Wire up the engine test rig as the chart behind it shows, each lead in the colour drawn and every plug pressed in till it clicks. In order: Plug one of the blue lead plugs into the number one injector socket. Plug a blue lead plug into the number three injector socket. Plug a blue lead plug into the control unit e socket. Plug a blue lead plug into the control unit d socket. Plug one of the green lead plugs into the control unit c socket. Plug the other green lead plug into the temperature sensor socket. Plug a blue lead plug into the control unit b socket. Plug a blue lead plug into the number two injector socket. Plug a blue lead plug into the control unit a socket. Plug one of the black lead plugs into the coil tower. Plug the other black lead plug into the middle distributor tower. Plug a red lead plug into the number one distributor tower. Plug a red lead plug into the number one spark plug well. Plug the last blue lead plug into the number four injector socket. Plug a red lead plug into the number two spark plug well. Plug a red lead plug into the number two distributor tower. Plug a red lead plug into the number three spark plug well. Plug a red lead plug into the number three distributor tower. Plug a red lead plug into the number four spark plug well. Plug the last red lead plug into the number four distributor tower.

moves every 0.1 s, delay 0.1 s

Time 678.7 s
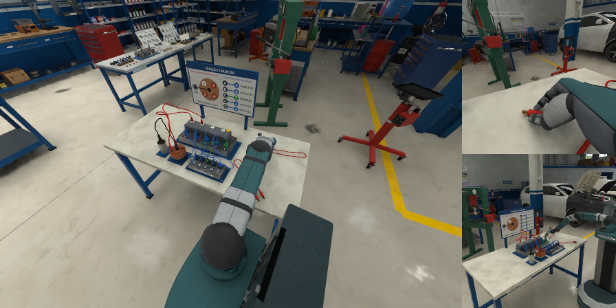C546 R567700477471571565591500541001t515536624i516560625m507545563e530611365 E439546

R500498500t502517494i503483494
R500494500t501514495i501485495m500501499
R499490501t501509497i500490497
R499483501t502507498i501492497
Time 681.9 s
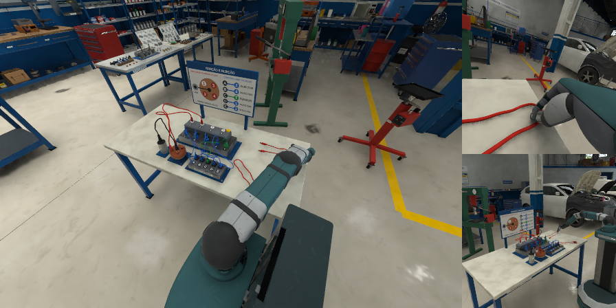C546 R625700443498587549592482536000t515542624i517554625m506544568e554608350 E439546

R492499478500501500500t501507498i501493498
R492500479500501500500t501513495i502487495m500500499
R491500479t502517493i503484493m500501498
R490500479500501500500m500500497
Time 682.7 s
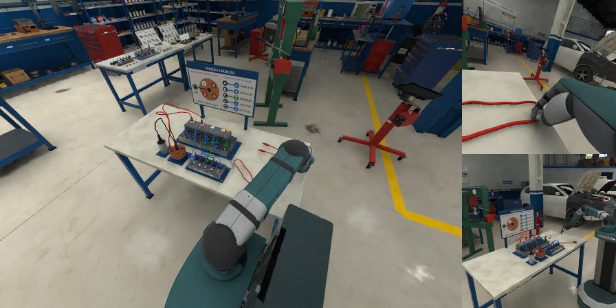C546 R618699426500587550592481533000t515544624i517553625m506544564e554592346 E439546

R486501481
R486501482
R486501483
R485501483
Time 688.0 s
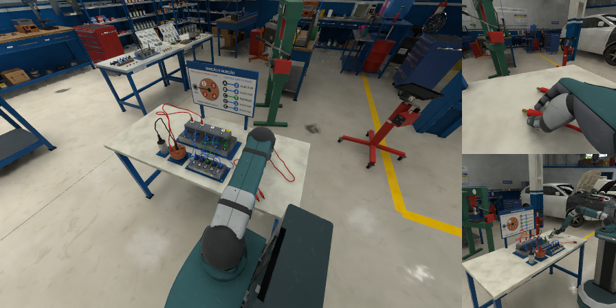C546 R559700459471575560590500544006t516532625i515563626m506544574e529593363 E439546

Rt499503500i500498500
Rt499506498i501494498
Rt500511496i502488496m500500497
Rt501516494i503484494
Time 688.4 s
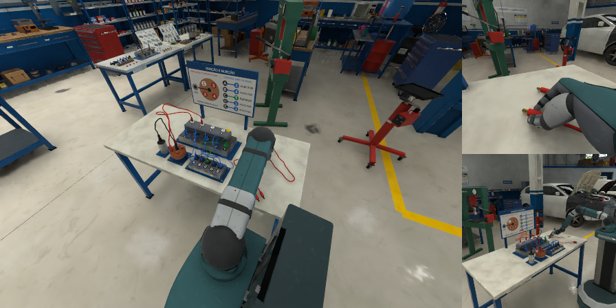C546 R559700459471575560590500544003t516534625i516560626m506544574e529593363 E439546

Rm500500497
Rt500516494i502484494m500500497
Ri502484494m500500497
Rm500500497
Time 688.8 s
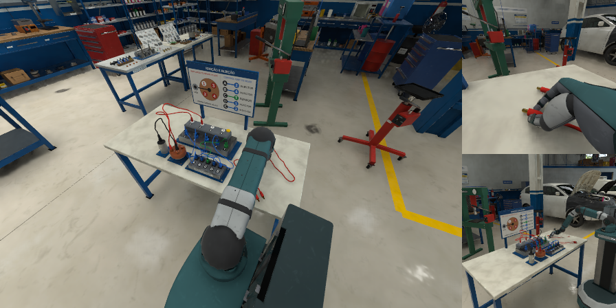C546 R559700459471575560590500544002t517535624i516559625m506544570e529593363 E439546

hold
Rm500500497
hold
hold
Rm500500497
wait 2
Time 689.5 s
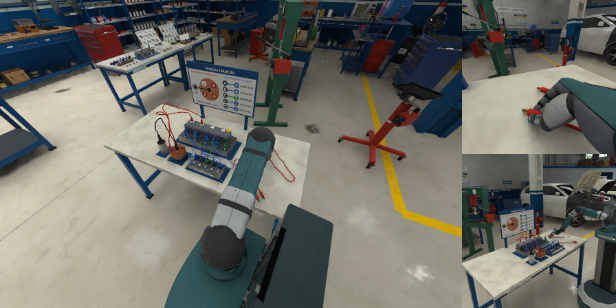C546 R559700459471575560590500544002t516535624i516559625m506544564e529593363 E439546

Rt500512496i502488496m500501499
Rt500509497i502491497
Rt499507498i501493498
Rt499506499i501494499m500500501
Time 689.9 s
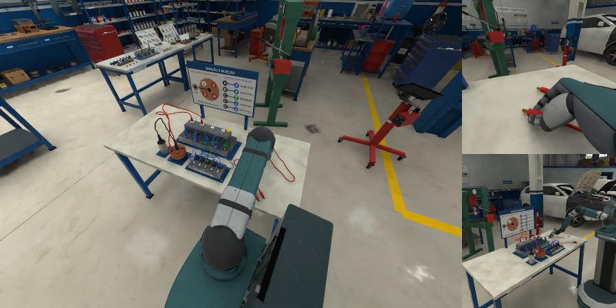C546 R559700459471575560590500544003t517534624i516559625m507545563e529593363 E439546

Rt499505499i500495499m500499502
Rt499504499i500496499m500499503
R500502500t499506498i500494498m500499504
Rt500511496i502489496
Rt501517494i503484494m500501500
R500500499t501518494i503483494m500501498
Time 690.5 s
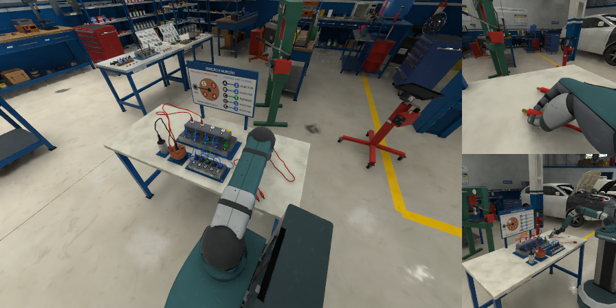C546 R559700459471575560590500544002t516534624i516559625m507544567e529593363 E439546

R500498499m500500497
R500494500m500500497
R500490500t500512497i502488496
R500483500t500507498i501492497
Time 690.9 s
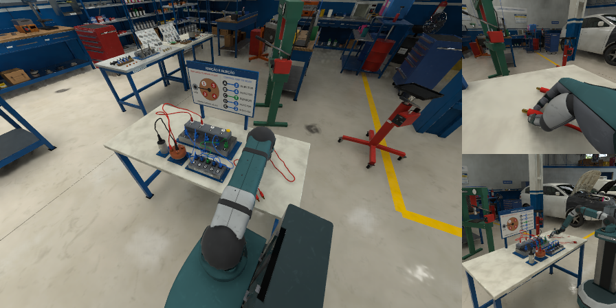C546 R559699458471575560590500544002t516535624i516559626m507544564e529592362 E439546

R500477500t500508498
R500472500
R499472500
R499481501
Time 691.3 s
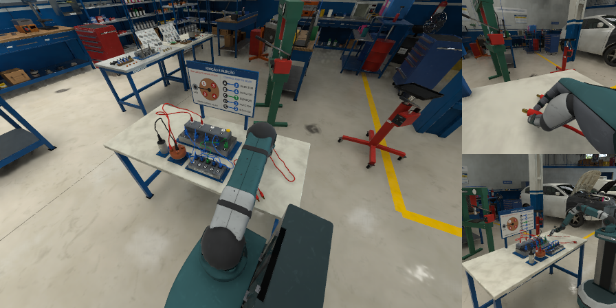C546 R559689458471575560590500544003t516534625i516559625m507545563e528584360 E439546

R499492501
hold
hold
R495494496498494493500t501510497i501491497
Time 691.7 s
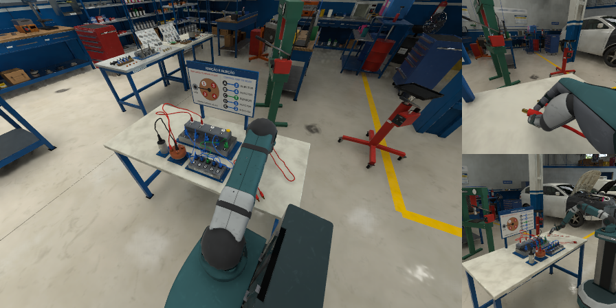C546 R559686458471575560590500544003t516534625i516559625m507545563e528582359 E439546

R490488493495488486500t502513496i502489496
R486485491494485482500t501513496i502488496
R485486491494485482500
R485486491494485482500
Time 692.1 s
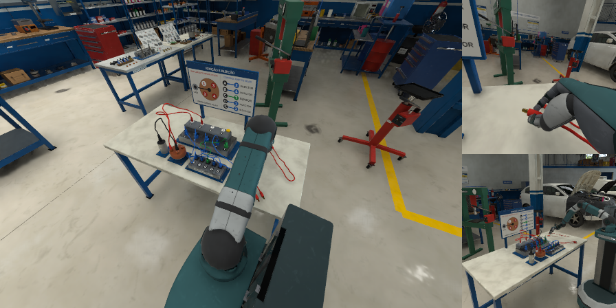C546 R555682455477583551580487558003t516534625i516559625m507545563e525575357 E439546

R485486492495485482500
R485486492495485483500
R485486491495485483500
R485487491495485482500
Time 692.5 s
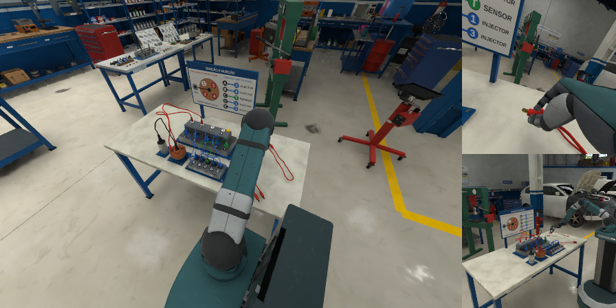C546 R551677452488590542563475573003t516534625i516559625m507545563e523570355 E439546

R485487491495485482500
R484487491495485482500
R484487491495485482500
R485487491495485482500
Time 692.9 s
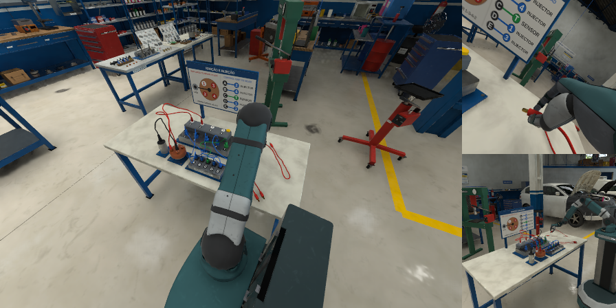C546 R545671447506594534535467587003t516534625i516559625m507545563e518562350 E439546

R485487491496485482500
R485487491496485482500
R485488491496485482500
R483488493496485482500
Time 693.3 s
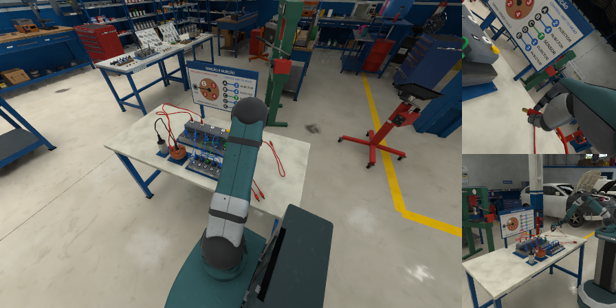C546 R540666443523592531507467594003t516534625i516559625m507545563e514556346 E439546

R480489498497485483500
R474490507497484483500
R467491517497483484500
R461492527498482484500
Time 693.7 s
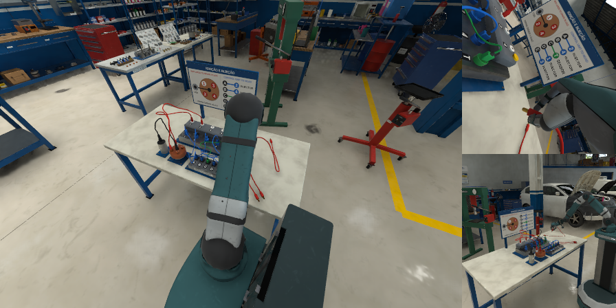C546 R533662443537587534481472594003t516534625i516559625m507545563e510554345 E439546

R457492533499482485500
R453493536499481485500t501513496
R453492537500482485500t501515495i502486495
R452492537501482484500t501518494i503484494
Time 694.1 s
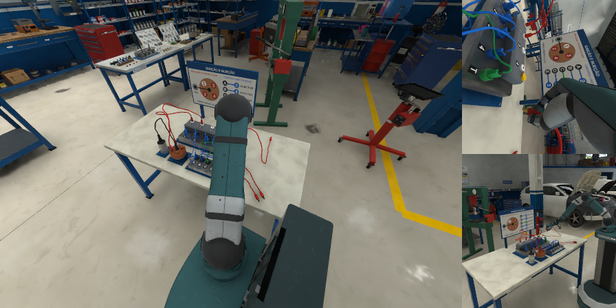C546 R517658456546578542453481586003t517534625i516559625m507545563e504557349 E439546

R452492537501482485500t501520493i504481493
R451495537501483486500t501522491i504479491
R450498536502485488500t500524490i503476489
R449504533502487491500t501525489i502474488
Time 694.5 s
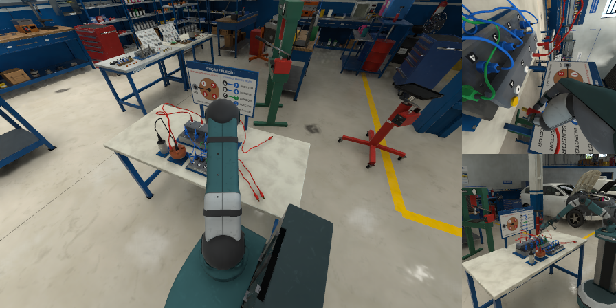C546 R496655474550566556428495570001t518535624i519559626m507545563e494567357 E439546

R450510529502489495500
R455514524501492498500
R462514519501494499500
R471511514501496500500
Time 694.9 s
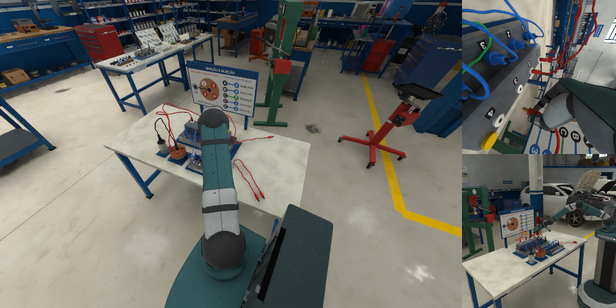C546 R477659485546562563419500559001t518536624i516559625m507544563e487579363 E439546

R478508509
R488504505500499501500t501522491i504478490m500501499
Rt500514495i503485494
Rt499511497i501488496
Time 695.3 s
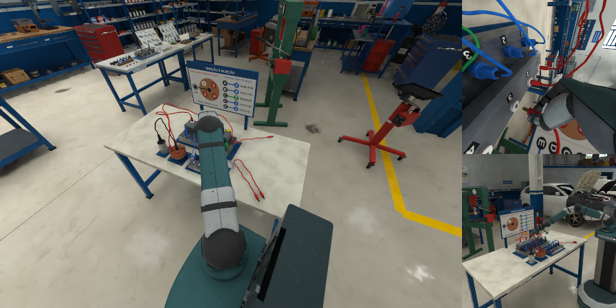C546 R470662489544562565418500557001t518536624i518559626m507545563e485583365 E439546

hold
hold
Rt500512496
hold
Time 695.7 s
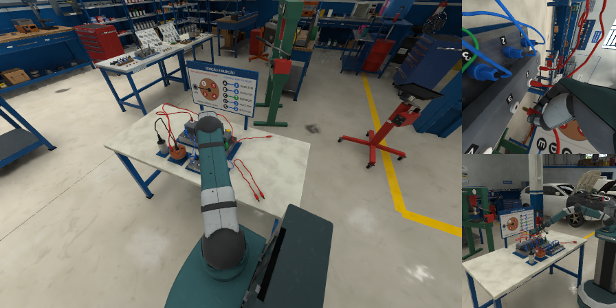C546 R470662489544562565418500557003t517535625i516559625m507545562e485583365 E439546

hold
hold
hold
hold
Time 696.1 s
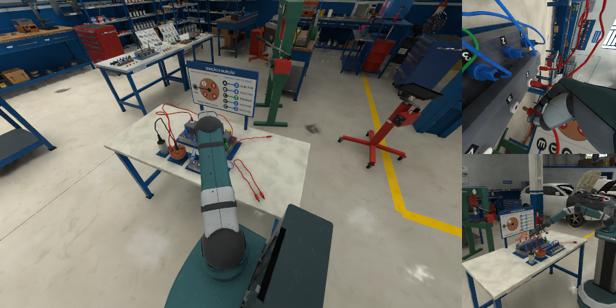C546 R470662489544562565418499557003t518535625i516559625m507545562e485583365 E439546

hold
hold
hold
hold
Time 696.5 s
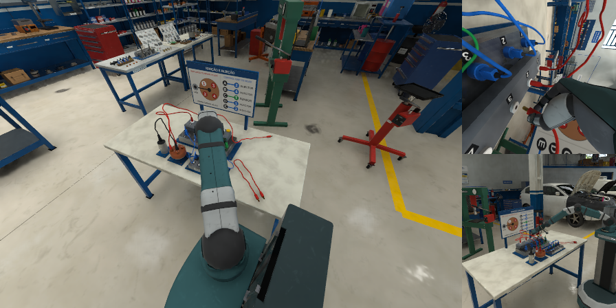C546 R470662489544562565418499557003t518535625i516559626m507545562e485583365 E439546

Rt498511496
hold
hold
hold
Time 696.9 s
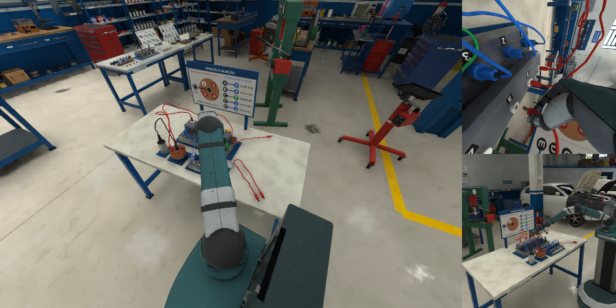C546 R470662489544562565418499557003t517535624i516559625m507545562e485583365 E439546

hold
hold
hold
hold
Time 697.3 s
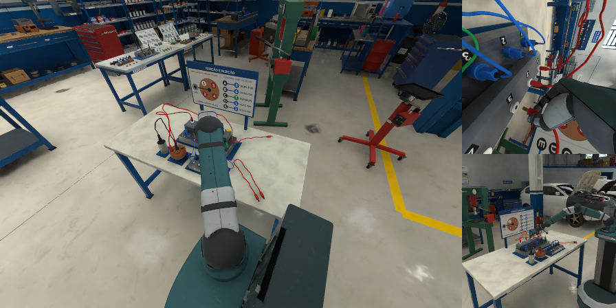C546 R470662489544562565418499557003t517535624i516559625m507545562e485583365 E439546

hold
hold
hold
hold
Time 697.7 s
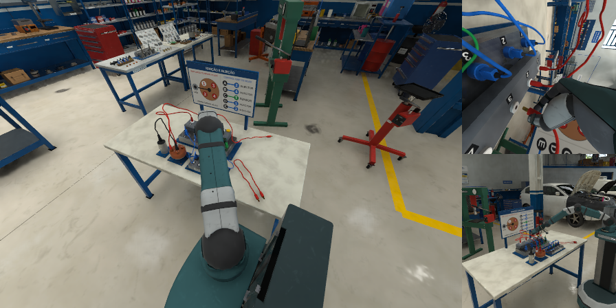C546 R470662489544562565418499557003t517535624i516559625m507545562e485583365 E439546

hold
hold
hold
hold
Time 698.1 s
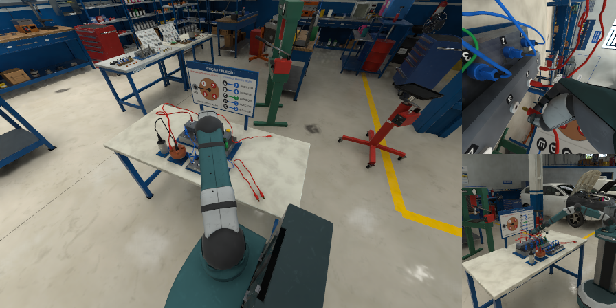C546 R470662489544562565418499557003t517535624i516559625m507545562e485583365 E439546

hold
hold
hold
hold
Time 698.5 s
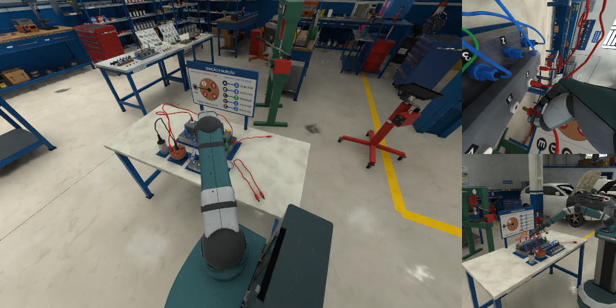C546 R470662489544562565418499557003t517535624i516559625m507545562e485583365 E439546

hold
hold
hold
hold
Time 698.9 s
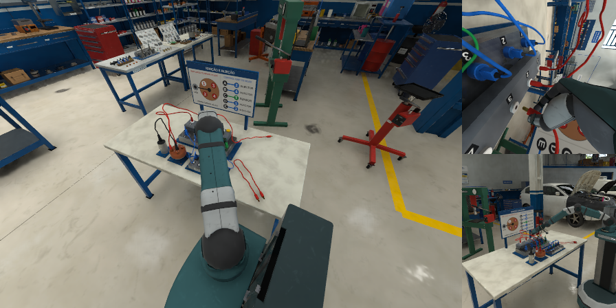C546 R470662489544562565418499557003t517535624i516559625m507545562e485583365 E439546

hold
hold
hold
hold
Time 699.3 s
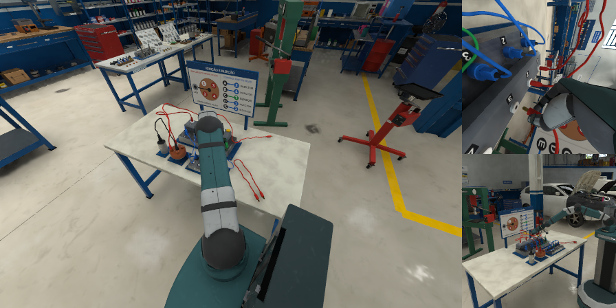C546 R470662489544562565418499557003t517535624i516559625m507545562e485583365 E439546

hold
hold
hold
hold
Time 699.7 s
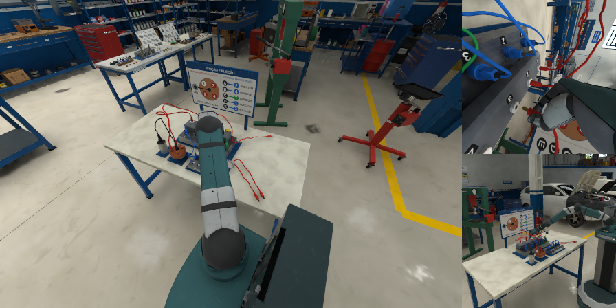C546 R470662489544562565418499557003t517535624i516559625m507545562e485583365 E439546

hold
R500501499501497495500
R499502498502494490500
R499503498502492487500
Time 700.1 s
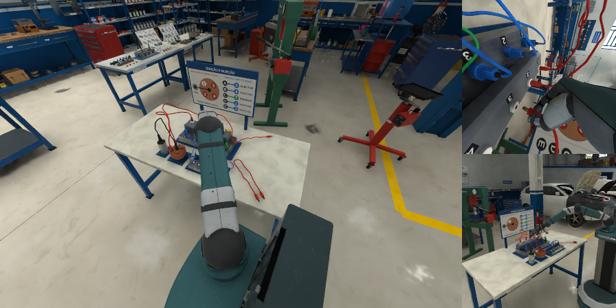C546 R470662489545560567416503554003t517535624i516559625m507545562e484583364 E439546

R500502499502493488500
R500502499501496493500
hold
R500500500500500499500
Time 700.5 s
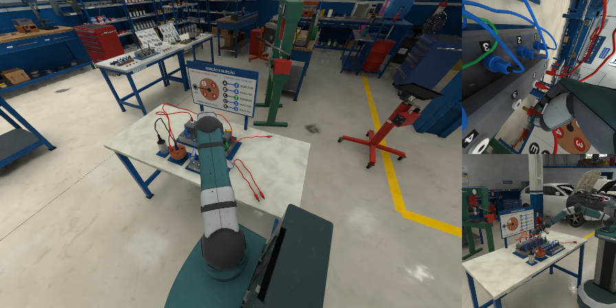C546 R470662489547552571413513548003t517535624i516559626m507545562e484583364 E439546

hold
Rt498511497i502487496
R500499500500500500500
hold
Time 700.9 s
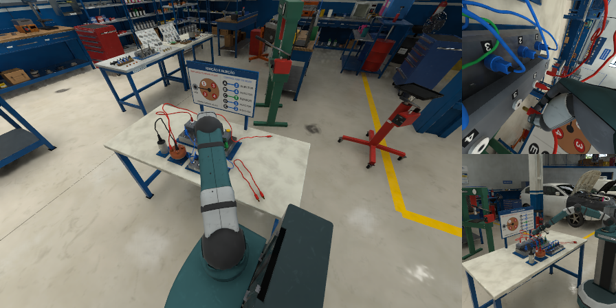C546 R470662489547552571413513548003t517535624i516559626m507545562e484583364 E439546

hold
hold
R501499500
hold
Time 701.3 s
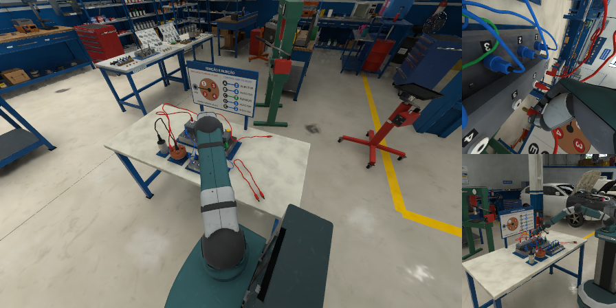C546 R470662489547552571413513547003t516534625i516559626m507545562e484583364 E439546

hold
hold
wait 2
R499503500
R497505501
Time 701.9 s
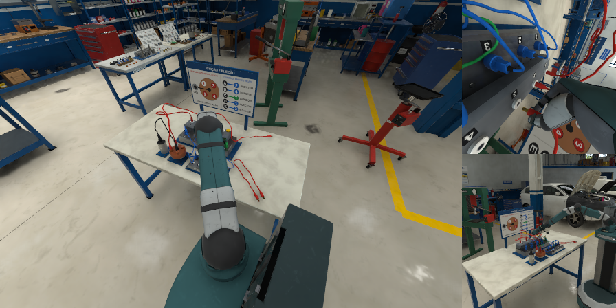C546 R470662489547552571413513548003t516534625i516559626m507545562e484583364 E439546

R497506501
R499505501
R500505500
R501505500
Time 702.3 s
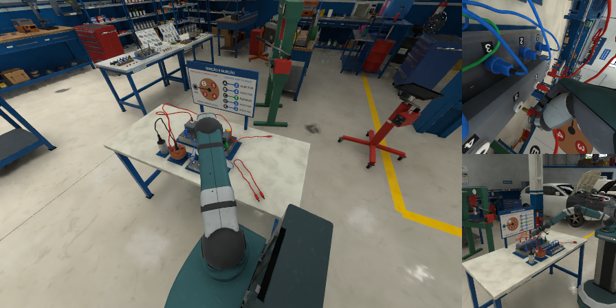C546 R469664489547552572413513547003t516534625i516559626m507545562e484585365 E439546

R500505500
R500505500
R500505500t500512496
R500504500
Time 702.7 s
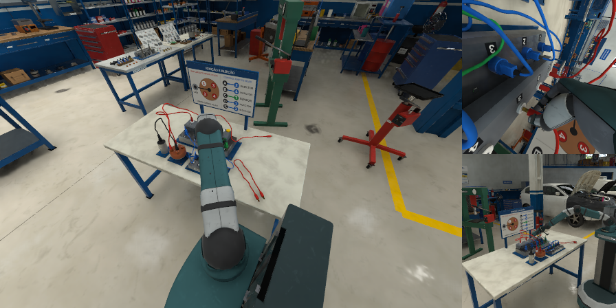C546 R469666489547552571413513547003t516534625i516559626m507545562e484586366 E439546

R500503499
Rt501513496i502486495
Rt502515495i503484494
Rt502518493i503481492
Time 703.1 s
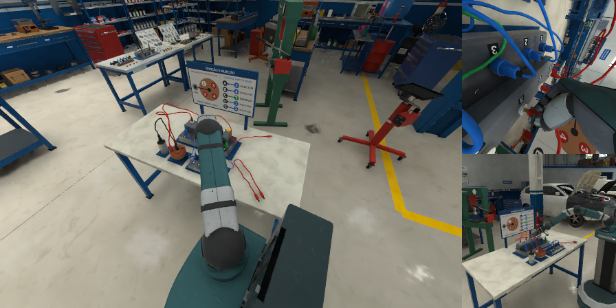C546 R469667489547552572413513547003t515535624i516559626m507545562e484587366 E439546

Rt502522491i504478490
R501503500t503524490i505476489
R502504500t503525490i505475488
R502505499
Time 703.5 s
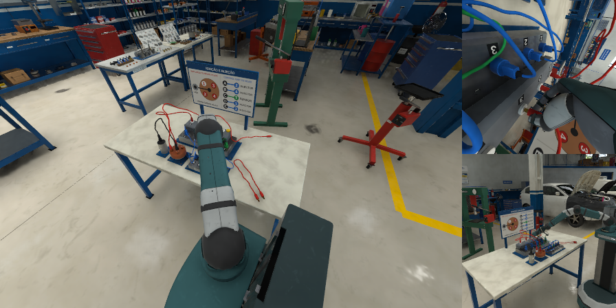C546 R469667489547552572413513547002t516535624i516558625m507545562e484587366 E439546

R502505500
hold
hold
hold
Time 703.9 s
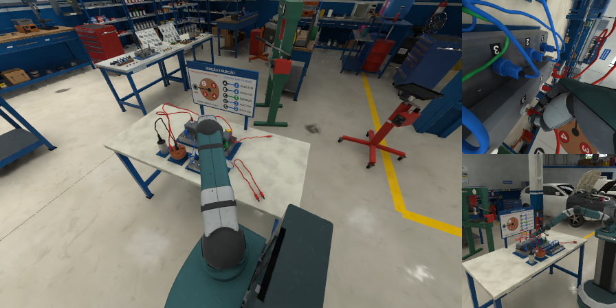C546 R469668489547552572413513548002t516535624i516558625m507545562e484588366 E439546

hold
hold
R502501500497503504500t502519493i504481492
R502500501493507509500t501514495i502485494
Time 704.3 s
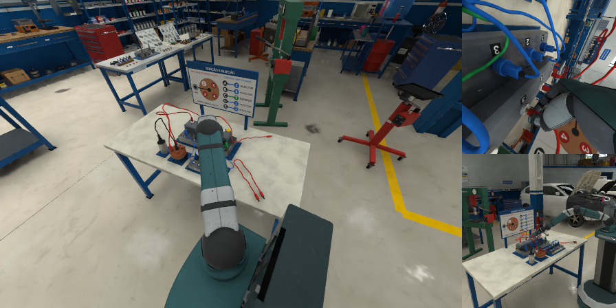C546 R469668489547552571413513548002t516535624i516558625m507545562e484587366 E439546

R503500502491509512500t501511497i502488496
R503500503491509512500t500509498i500490497
R502499503491509511500t500507498i501492498
R502499503491510511500t500506498i501493498m500500501
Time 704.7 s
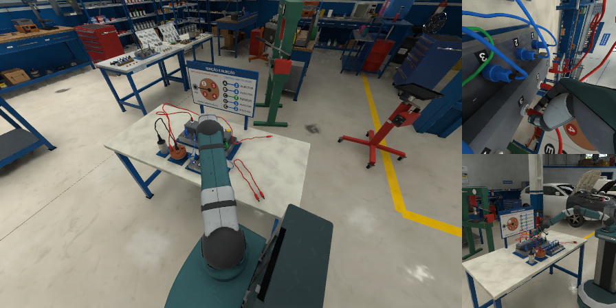C546 R470668490545567559418505557003t516534625i516559626m507545562e485589367 E439546

R503499503492510511500t501505498i501493498m500499502
R503499503493510510500t501505499i501494498m500499503
R502500502495506507500t501504499m500499503
Ri501495499
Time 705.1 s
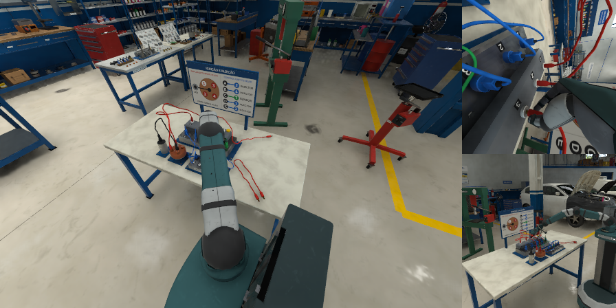C546 R470668490541579546426500567003t516534625i516559626m507544564e485592368 E439546

R502501500m500500502
R502501500500500500500i500496499m500500502
R500500500
Rm500500502
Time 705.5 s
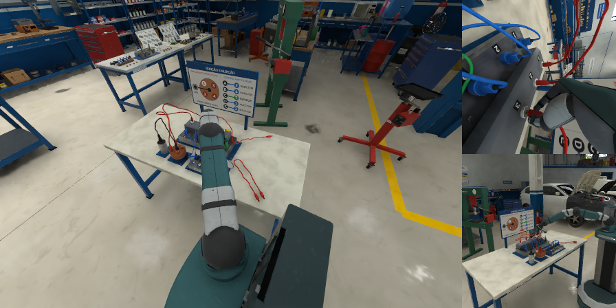C546 R470668490541580545426500568003t516534624i516560626m507544567e485592368 E439546

hold
hold
R500500500
hold
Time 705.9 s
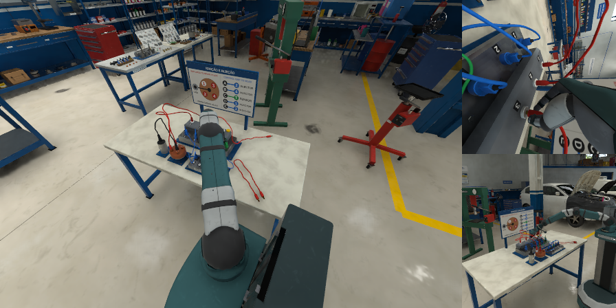C546 R470668490541580545426500567003t516534625i516560626m507544568e485592368 E439546

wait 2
Rt501504499
Rt500502500i500498500
Rt500499500i500501500
Rt500498500i500502500
Rt500496500i499504500
Rt500496500i499505500
Rm500500501
Rm500500502
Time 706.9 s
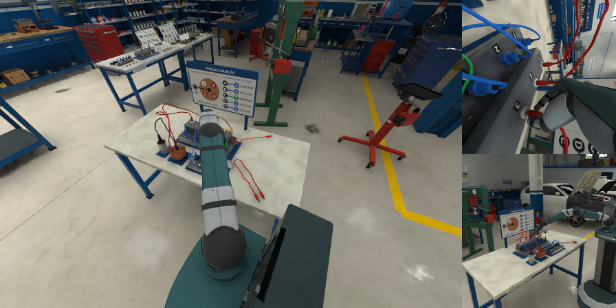C546 R470668490541580544426500567009t516530625i515563626m507544569e485592367 E439546

Rm500499503
Ri500500499m499499504
hold
R501500500
R502501501m500500501
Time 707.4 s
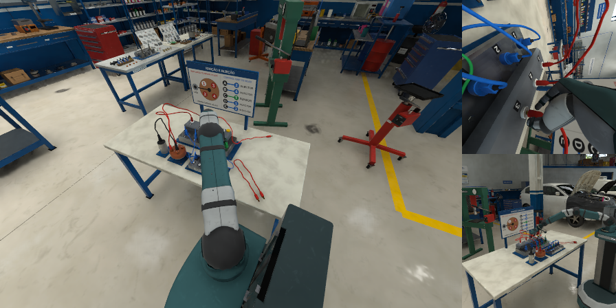C546 R470668490541580544426500567010t515529625i515565625m506543573e485592368 E439546

R503501501
hold
R501500501
hold
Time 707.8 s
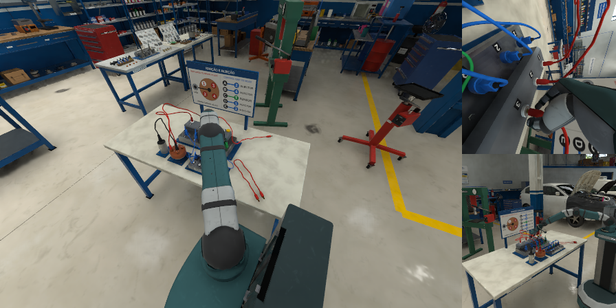C546 R471668490541580544426500568011t515529625i515565625m506543574e485593368 E439546

hold
hold
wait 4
Rt499506500i500497501
hold
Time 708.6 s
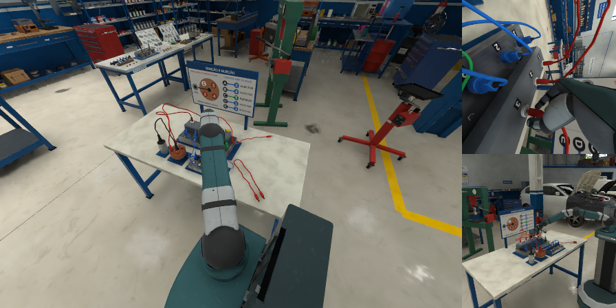C546 R471668490541580544426500568010t515529625i515565625m506543574e485593368 E439546

Rt500506499i501495500
Rt500506500i501493500
Rt501501500i501494500
Rt501507497i501492497
